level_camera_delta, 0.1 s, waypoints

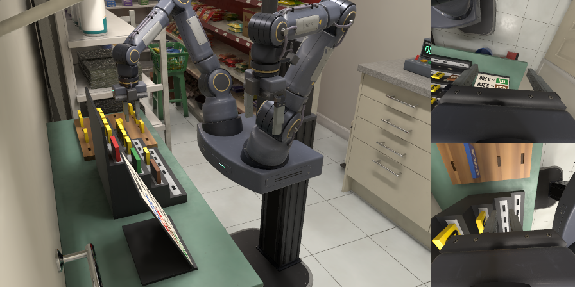R -295 550 1307, 0 100 -1, 92 0 39, 26. L 117 393 911, 0 100 0, 49 0 -87, 110. Base. Camera 724, 0 45 89, 100 0 0

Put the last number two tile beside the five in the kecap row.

R486502527501501500500 L500500499500500500500 B500500500
